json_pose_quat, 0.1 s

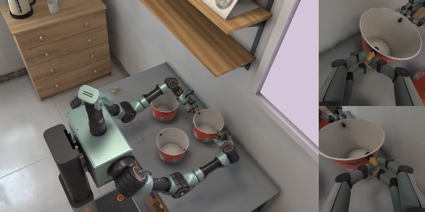R 712 -117 129, 42 72 -55, 89 -46 8, 0, tips 0 -4 143, 12 18 148, -12 -2 142. L 690 105 131, 37 -65 -67, -75 -63 19, 0, tips 0 5 142, 12 -17 148, -12 1 141. Base. Camera -147 -730 1576, 36 52 -77, 85 -53 4
{"right": {"position": [0.712, -0.117, 0.129], "rotation": [0.215, -0.742, -0.474, -0.422], "gripper": 0.000, "thumb": [0.000, -0.004, 0.143], "index": [0.012, 0.018, 0.148], "middle": [-0.012, -0.002, 0.142]}, "left": {"position": [0.690, 0.105, 0.131], "rotation": [0.250, 0.842, -0.352, 0.323], "gripper": 0.000, "thumb": [0.000, 0.005, 0.142], "index": [0.012, -0.017, 0.148], "middle": [-0.012, 0.001, 0.141]}, "base": [0.000, 0.000, 0.000]}

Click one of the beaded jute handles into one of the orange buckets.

{"right": {"position": [0.712, -0.114, 0.128], "rotation": [0.215, -0.743, -0.473, -0.422], "thumb": [0.000, 0.022, 0.125], "index": [0.012, -0.013, 0.133], "middle": [-0.012, -0.015, 0.133]}, "left": {"position": [0.690, 0.101, 0.131], "thumb": [0.000, -0.019, 0.126], "index": [0.012, 0.014, 0.133], "middle": [-0.012, 0.013, 0.134]}}
